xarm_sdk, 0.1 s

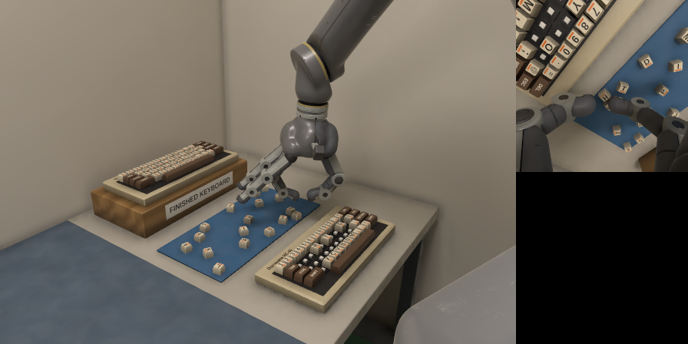R 620 -138 66, 3 5 -100, 54 84 6, 14, tips 0 -20 158, 30 125 157, 0 18 160, -30 125 157. Camera -16 405 497, 76 -51 -41, -56 -83 0
arm.set_servo_cartesian([619.7, -137.6, 65.6, 176.7, 0.0, 147.5])
arm.set_gripper_position(81)
arm.move_thumb(0.0, -19.8, 157.9)
arm.move_index(30.3, 124.7, 157.0)
arm.move_middle(0.0, 18.0, 160.3)
arm.move_ring(-30.3, 124.8, 156.9)

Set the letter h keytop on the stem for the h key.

arm.set_servo_cartesian([632.4, -138.8, 59.3, 176.7, 0.0, 170.0])
arm.set_gripper_position(83)
arm.move_thumb(0.0, -20.1, 158.1)
arm.move_index(30.3, 124.2, 157.4)
arm.move_middle(0.0, 18.1, 160.2)
arm.move_ring(-30.3, 124.0, 157.6)
